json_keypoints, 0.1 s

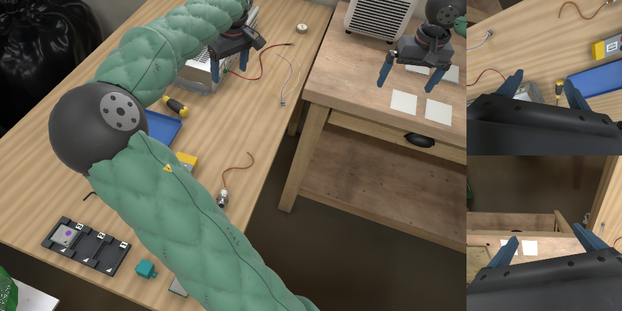R 738 60 1090, 0 0 -100, 0 100 0, 110. L 767 506 1039, -1 0 -100, -68 74 1, 81. Base. Camera 12 442 1660, 61 3 -79, 11 -99 5
{"right": {"points": [738.0, 60.0, 1209.7, 737.7, -5.4, 1089.9, 737.8, 124.6, 1089.5]}, "left": {"points": [767.5, 506.0, 1159.5, 732.6, 543.5, 1039.8, 800.9, 469.1, 1039.1]}, "base": [0.0, 0.0, 0.000]}

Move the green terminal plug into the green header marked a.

{"right": {"points": [737.9, 59.4, 1210.0, 737.5, -5.9, 1090.2, 737.6, 124.1, 1089.9]}, "left": {"points": [818.7, 501.3, 1145.2, 780.1, 533.7, 1025.2, 857.5, 468.9, 1025.2]}, "base": [0.0, 0.1, 0.000]}
